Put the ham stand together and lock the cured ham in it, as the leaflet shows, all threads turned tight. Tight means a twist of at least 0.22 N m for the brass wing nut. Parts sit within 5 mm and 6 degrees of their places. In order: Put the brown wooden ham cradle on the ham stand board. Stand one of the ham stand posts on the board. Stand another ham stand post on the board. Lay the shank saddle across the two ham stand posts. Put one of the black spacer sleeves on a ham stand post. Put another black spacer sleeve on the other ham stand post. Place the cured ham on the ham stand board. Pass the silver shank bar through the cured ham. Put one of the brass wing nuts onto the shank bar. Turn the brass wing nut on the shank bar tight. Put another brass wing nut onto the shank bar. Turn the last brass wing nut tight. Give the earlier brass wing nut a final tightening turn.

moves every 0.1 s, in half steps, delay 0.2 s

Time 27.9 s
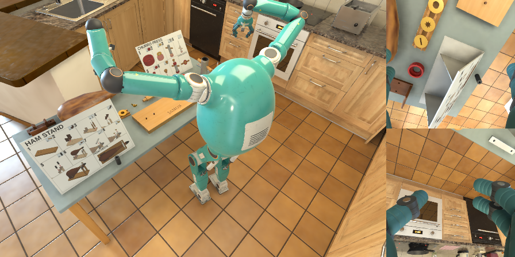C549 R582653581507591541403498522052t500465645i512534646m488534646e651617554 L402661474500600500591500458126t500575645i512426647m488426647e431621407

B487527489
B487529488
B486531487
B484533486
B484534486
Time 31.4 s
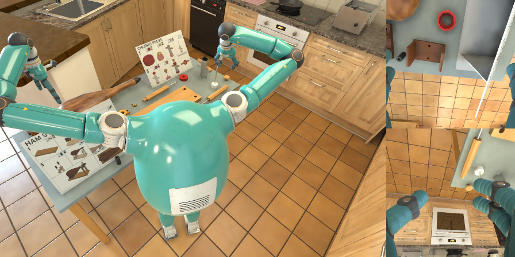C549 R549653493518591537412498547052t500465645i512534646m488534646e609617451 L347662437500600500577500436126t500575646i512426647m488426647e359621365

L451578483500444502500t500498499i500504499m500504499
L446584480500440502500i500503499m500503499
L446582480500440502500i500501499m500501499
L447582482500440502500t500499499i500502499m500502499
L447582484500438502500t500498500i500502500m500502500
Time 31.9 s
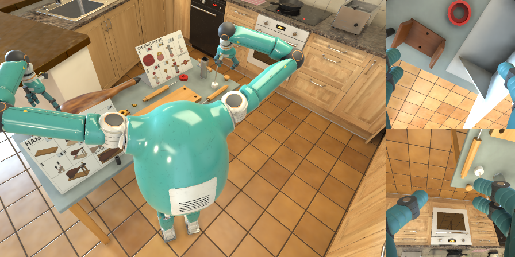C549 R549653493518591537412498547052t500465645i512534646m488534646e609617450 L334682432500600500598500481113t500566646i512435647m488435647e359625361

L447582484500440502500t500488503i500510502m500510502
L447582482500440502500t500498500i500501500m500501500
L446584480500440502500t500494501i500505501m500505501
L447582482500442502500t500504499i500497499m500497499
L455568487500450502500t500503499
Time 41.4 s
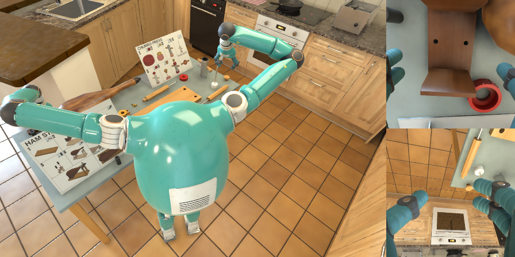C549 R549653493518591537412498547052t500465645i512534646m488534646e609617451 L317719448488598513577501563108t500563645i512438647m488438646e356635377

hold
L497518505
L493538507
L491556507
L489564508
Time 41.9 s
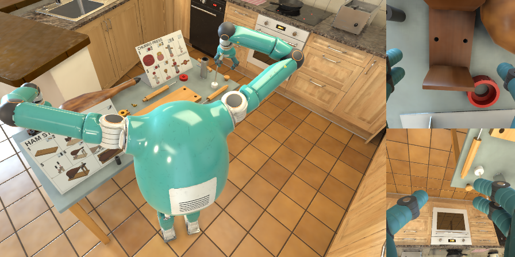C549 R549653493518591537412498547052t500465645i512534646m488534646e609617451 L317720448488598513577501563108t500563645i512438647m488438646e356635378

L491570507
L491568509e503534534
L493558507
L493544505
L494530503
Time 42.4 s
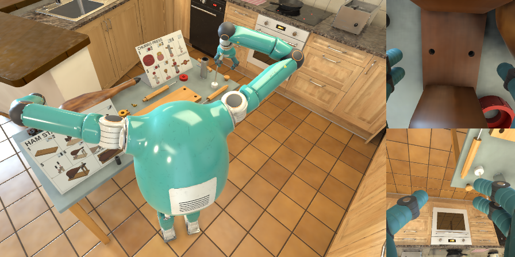C549 R549653493518591537412498547052t500465645i512534646m488534646e609617451 L314739451489599512578501563108t500563645i512438647m488438646e356646388

L498520502
L500510502
hold
L500500500
hold
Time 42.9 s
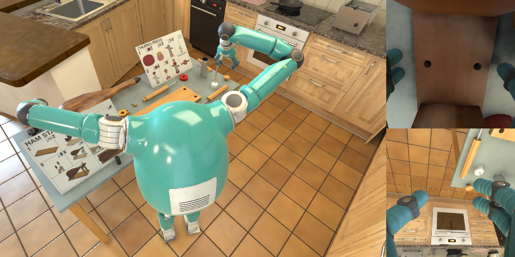C549 R549653493518591537412498547052t500465645i512534646m488534646e609617451 L313746451488599513578501563108t500563645i512438647m488438646e356650390

hold
L500504500500502502500
L500510502
L502510502
L500508502
hold
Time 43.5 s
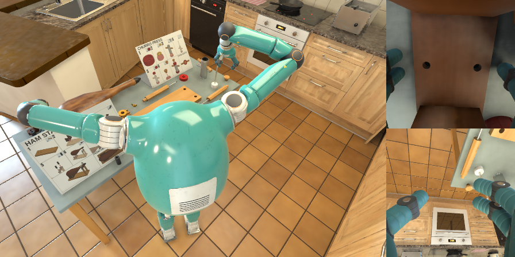C549 R549653493518591537412498547052t500465645i512534646m488534646e609617451 L313747451488598513578502563108t500563645i512438647m488438646e356650390

L500504500
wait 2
L502500500t500494500i500504499m500506500
L504500499498500498500
Li500505500m500506501
Li500506500m500507500
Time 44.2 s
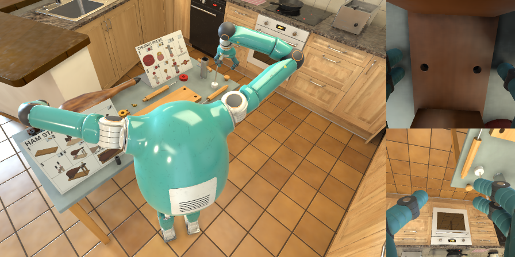C549 R549653493518591537412498547052t500465645i512534646m488534646e609617451 L314748452488598513578502563106t500563645i512439647m488439646e356651390

Lt500498500i500506500
Lt500498500i500506500m500506500
Lt500497500i500506500m500507500
Lt500496500i500501500
Lt500496500m500507500
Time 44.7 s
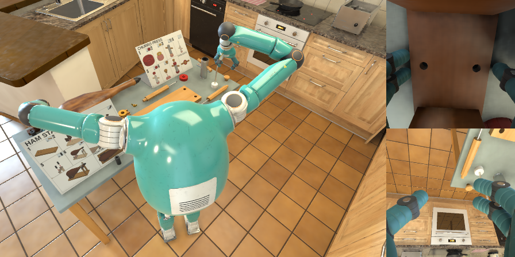C549 R549653493518591537412498547052t500465645i512534646m488534646e609617451 L314748452488599512578502563093t500557645i512447646m488447646e356651391

Lt500496500m500507500
Lt500498501i500504501m500504501
Lt500492501i500509501m500509501
Lt500485500i500513500m500513500
Lt500483500i500513500m500515500
Lt500483500i500514500m500516500
Lt500483500
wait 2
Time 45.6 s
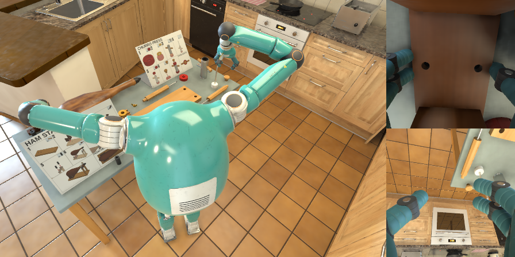C549 R549653493518591537412498547052t500465645i512534646m488534646e609617451 L314747452488599512578502562085t500553646i512451647m488451646e356651391

L500492500
L500482500
L498460500
L500438502502500502500
L500410502502500500500
L500388502
L508384513t500484499i500510499m500517499
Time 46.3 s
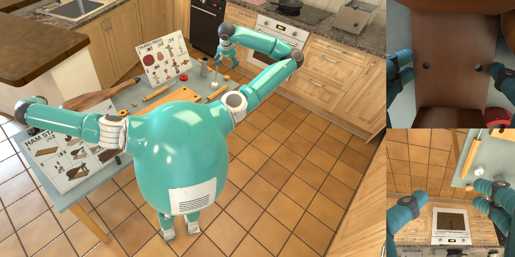C549 R549653493518591537412498547052t500465645i512534646m488534646e609617451 L314740452488598513578502562084t500553646i512453647m488451647e356646388

L517396528500498500500t500485497i500514498m500515498
L531430556t500498500i500503500m500502500
L526470547t500496501i500504501m500504501
L511496520t500497501i500504501m500503501
Lt500496500i500505500
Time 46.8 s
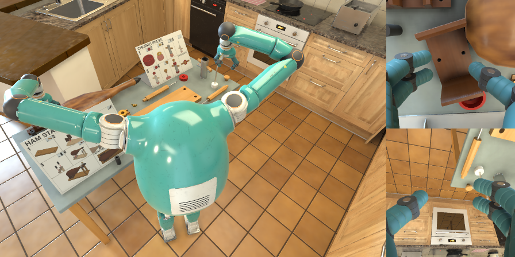C549 R549653493518591537412498547052t500465645i512534646m488534646e609617451 L317712458487598514577501563040t500529644i512471646m488473645e356635385

Lt500495500i500505500m500505500
L500500500t500495500i500505500m500505500
Li500505500
Lt500495500i500505500m500505500
Lt500495500i500505500m500505500
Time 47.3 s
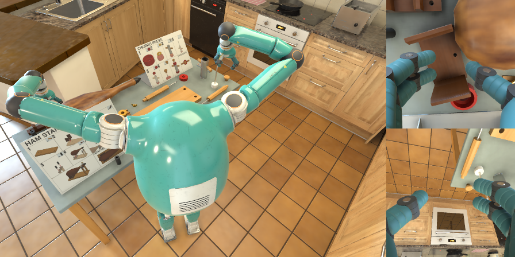C549 R549653493518591537412498547052t500465645i512534646m488534646e609617451 L319711461488598513577501563030t500524645i512477647m488477646e357635387

Lt500495500i500505500
Lt500495500i500505500m500505500
Lt500495500i500505500m500505500
Lt500495500i500505500
Lt500495500i500505500m500505500
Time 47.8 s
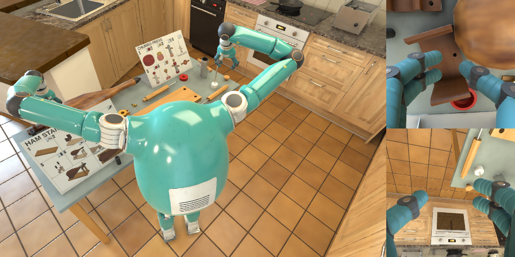C549 R549653493518591537412498547052t500465645i512534646m488534646e609617451 L319711461488598513577501563016t500517645i512484647m488484646e357635387

Lt500495500i500505500m500505500
Lt500495500i500506500m500505500
Lt500495500i500506500m500505500
Lt500498501i500503501m500502501
Lt500518505i500483505m500483505
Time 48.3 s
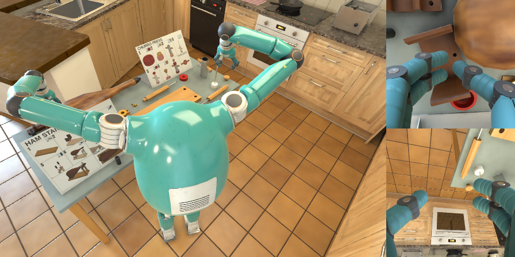C549 R549653493518591537412498547052t500465645i512534646m488534646e609617451 L319711461488598513577501563003t500510645i512490647m488490647e357635387

Lt500552504i500447503m500457505
Lt500576491i500419489m500425492
Lt500571480i500429482m500429483
Lt500548476m500446478
Lt500523485i500479488
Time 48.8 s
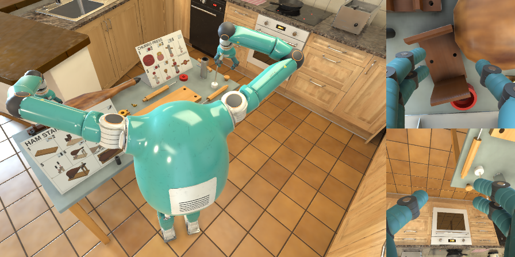C549 R549653493518591537412498547052t500465645i512534646m488534646e609617451 L319711461488598513577501563084t500553651i512449652m488454653e357635387

Lt500511491i500487490m500486490
Lm500494495
Lt500503496
Lt500501498
L500500498500496500500t500494505i500506504m500506504
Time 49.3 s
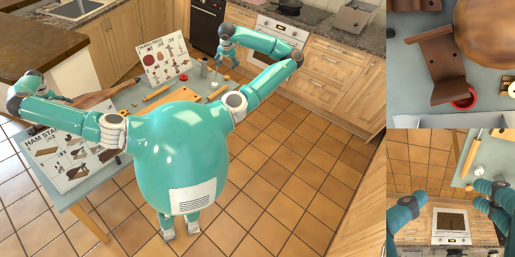C549 R549653493518591537412498547052t500465645i512534646m488534646e609617451 L319711461488598513577501563126t500601628i512400631m488399630e357635387

L502500498500482498500t500488510i500513509m500513508
L501502496499466496500t500488510i500513508
L501502494501452496500t500493505i500510506m500510506
L501502492501442494500t500495504i500502501m500502501
L501502492501440494500t500499501i500502501m500502501
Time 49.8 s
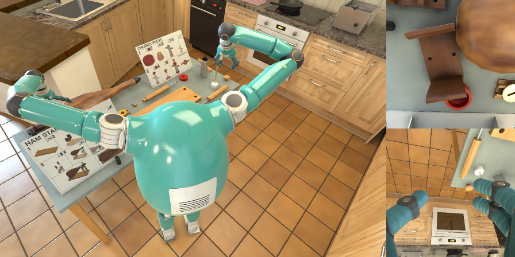C549 R549653493518591537412498547052t500465645i512534646m488534646e609617451 L319711460487599511565500576126t500591635i512411637m488409636e357635387

L501504494501440494500t500495503i500504502m500505502
L501504492501440494500t500498501i500501501m500502501
L503502491501440492500t500494504i500504503m500505503
L501502492499440492500t500490505i500507504m500507504
L501502492499440494500t500501500i500499500m500500501
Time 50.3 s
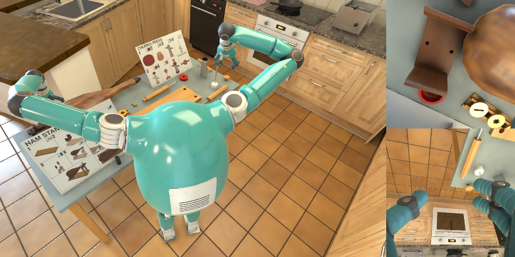C549 R549653493518591537412498547052t500465645i512534646m488534646e609617451 L319712458488599506518496598126t500587638i512415639m488414639e357635388

L501504492501440494500i500498499
L501502492501440494500i500496498m500496498e503494506
L501502492501440494500
L501500494501440494500t500501499i500499499
L500504490499440494500
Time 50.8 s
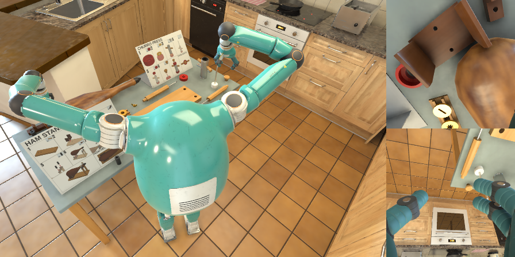C549 R549653493518591537412498547052t500465645i512534646m488534646e609617451 L320713455493600501461496592126t500586639i512415640m488415640e357635390

L501504492499444494500
L501502494501452494500
L499502494501464496500
L499500496500482498500
hold
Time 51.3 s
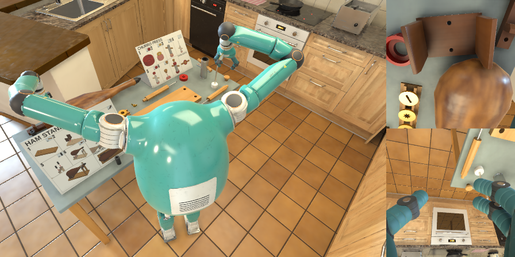C549 R549653493518591537412498547052t500465645i512534646m488534646e609617451 L320714453499600500418499557126t500587638i512414639m488414639e357636390

hold
L498516500
L498534500
L496548501
L496554503
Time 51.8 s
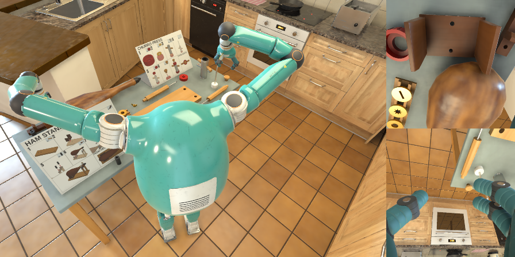C549 R549653493518591537412498547052t500465645i512534646m488534646e609617451 L320715453500600500415500553126t500587638i512414639m488414639e357636390

L498550502
L500538500502500502500
L500524500
L500516498
L500510500
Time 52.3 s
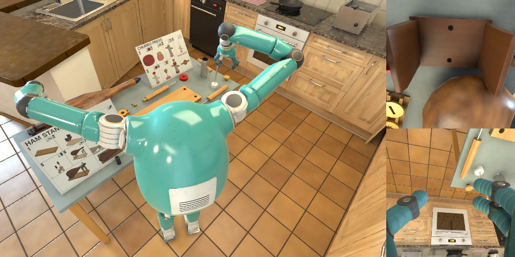C549 R549653493518591537412498547052t500465645i512534646m488534646e609617451 L319728453499600501415499553126t500587638i512414639m488414639e357643393

hold
hold
hold
L500498500t500495503i500505503m500505503
L500498500498498498500
Lt500495503i500505503m500505503
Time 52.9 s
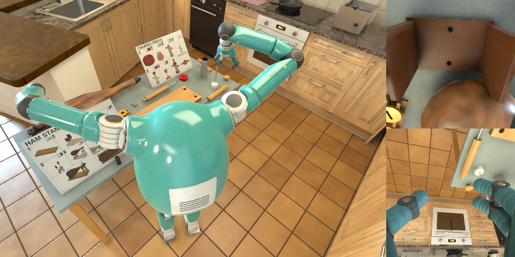C549 R549653493518591537412498547052t500465645i512534646m488534646e609617451 L319730453499600501415499553126t500587638i512414639m488414639e357644394

Lt500496503i500504503m500504503
Li500504502m500504502
Lt500497502i500504503m500504503
Lt500496503i500505503m500505503
Lt500496502
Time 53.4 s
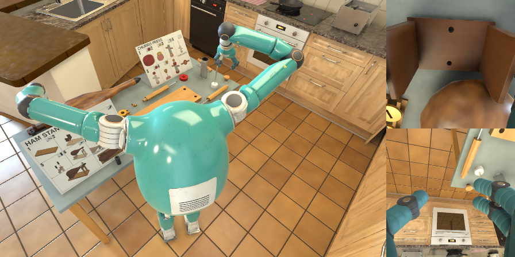C549 R549653493518591537412498547052t500465645i512534646m488534646e609617451 L319730453500600500415500552126t500580643i512421644m488421644e357644394

Lt500496502i500499499m500499499
Lt500493502i500507502m500507502
Lt500486505i500513505m500514505
Lt500480506i500520507m500520507
hold
Lt500480506
L498500498
L493496495
L488490488
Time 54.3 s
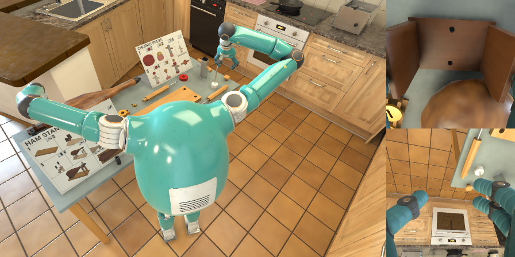C549 R549653493518591537412498547052t500465645i512534646m488534646e609617451 L320730453500600500415500552126t500576645i512424646m488425646e357644394

L476476475
L469458468
L474426474
L485396484
L495380493
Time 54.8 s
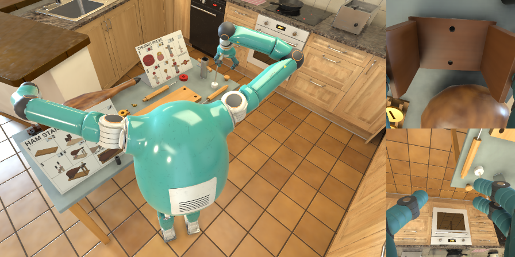C549 R549653493518591537412498547052t500465645i512534646m488534646e609617451 L314723447500600500415500552126t500576645i512425646m488425646e356640389

L506380499e506450487
L526386508500502500500
L549392517
L566400520500504500500
L576406522498504498500
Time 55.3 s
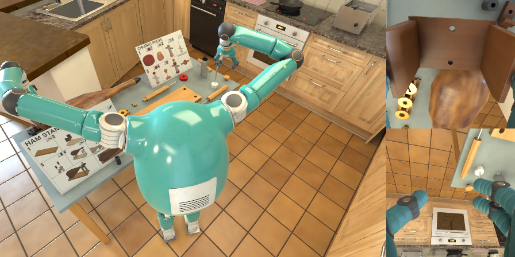C549 R549653493518591537412498547052t500465645i512534646m488534646e609617451 L316691447499600500415499553126t500576645i512425646m488425646e358627383

L583410525498504498500
L583412527
L590422528500504498500
L598432531500506498500e515468518
L606450532498506500500
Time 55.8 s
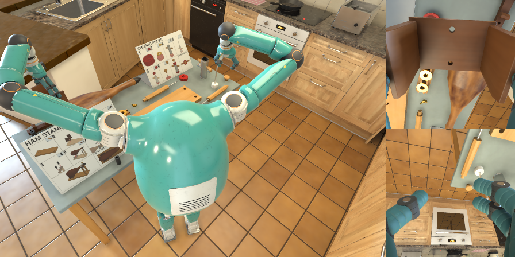C549 R549653493518591537412498547052t500465645i512534646m488534646e609617451 L338666454499600500417499555126t500576645i512425646m488425646e360619383

L613470535498506500500
L615488537500506498500
L617494536500506498500
L619498536500506498500
L619500536500506498500e526480549
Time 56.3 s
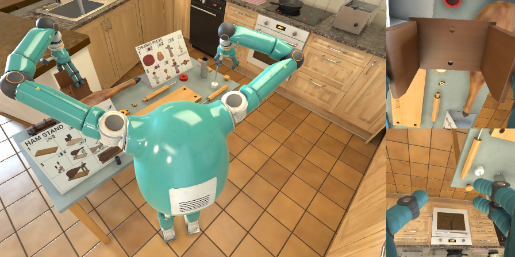C549 R549653493518591537412498547052t500465645i512534646m488534646e609617451 L365656463499600500420499560126t500576645i512425646m488425646e363614389

L619500536500506498500
L617504534
R500500500 L615520535500504498500
L606542532500506498500
L593566528500506500500
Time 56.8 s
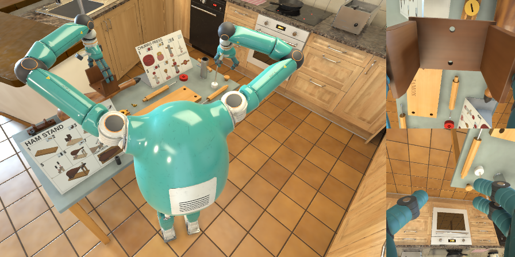C549 R549653493518591537412498547052t500465645i512534646m488534646e609617451 L398657473499600499423500563126t500576645i512425646m488425646e371610404

L579584524500504500500
L568598522e524526549
L562602519500502498500e526530549
L559604517
L559608517502504500500
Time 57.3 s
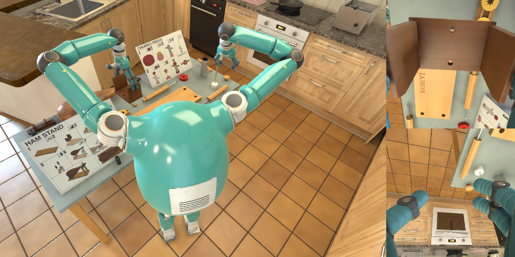C549 R549653493518591537412498547052t500465645i512534646m488534646e609617451 L424679481500600499425501566126t500576645i512425646m488425646e380616423

L558606519502504500500
L557602517
L549586515500502500500
L538566510
L521536505
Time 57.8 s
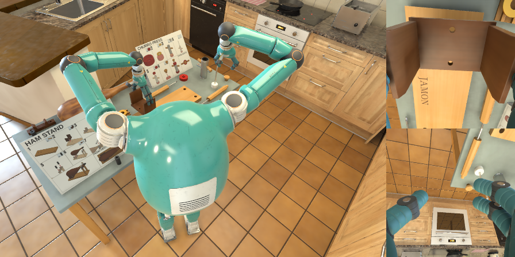C549 R549653493518591537412498547052t500465645i512534646m488534646e609617451 L440708486500600498427501569126t500576645i512425646m488425646e390629437

hold
hold
hold
L500500500
L502502500500502498500
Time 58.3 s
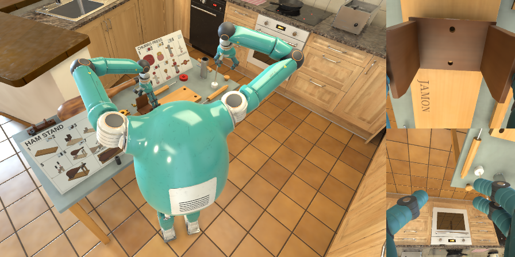C549 R549653493518591537412498547052t500465645i512534646m488534646e609617451 L444715487500600499428501569126t500576645i512425646m488425646e392632439

L504506497
L503508495
L503508495
L503508495t500479506i500516505m500516505
L502510498
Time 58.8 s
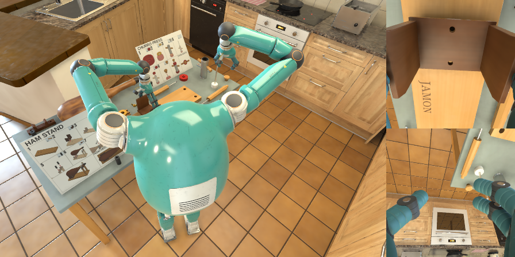C549 R549653493518591537412498547052t500465645i512534646m488534646e609617451 L444716487501600499428501570126t500576645i512425646m488425646e392633439

L500510500
L500510500
L500510500
L500510500
L500514498
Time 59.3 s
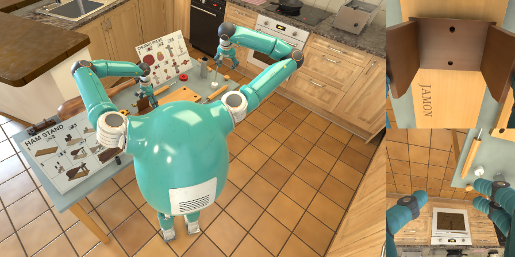C549 R549653493518591537412498547052t500465645i512534646m488534646e609617451 L445719486501600499428501570126t500576645i512425646m488425646e392635439

L500498500
hold
hold
hold
hold
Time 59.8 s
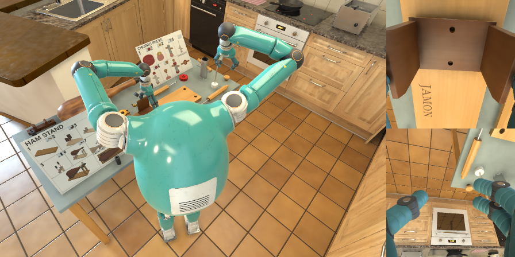C549 R549653493518591537412498547052t500465645i512534646m488534646e609617451 L445719486501600499428501570126t500576645i512425646m488425646e392635440

hold
L500498500
L500496500
L500494500
L498494498
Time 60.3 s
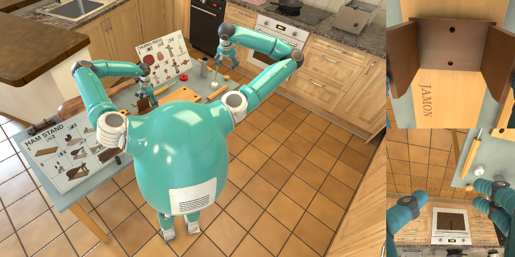C549 R549653493518591537412498547052t500465645i512534646m488534646e609617451 L445719486501600499428501570126t500576645i512425646m488425646e392635440

L497496496
L500500498
L502504500
L500508500
L500510500
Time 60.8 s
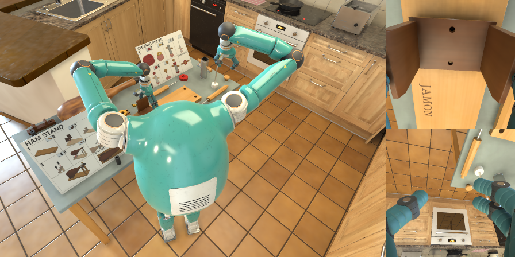C549 R549653493518591537412498547052t500465645i512534646m488534646e609617451 L444718486501600499428501570126t500576645i512425646m488425646e391634439

L500510500
R500500500 L500512500
L500510500
L500510500
L500508500
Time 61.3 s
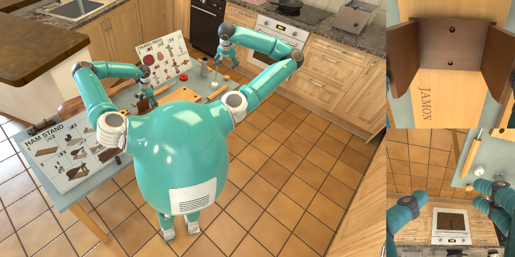C549 R549653493518591537412498547052t500465645i512534646m488534646e609617451 L444722486501600499428501570126t500576645i512425646m488425646e392636440

L500498500
L500498502
hold
hold
hold
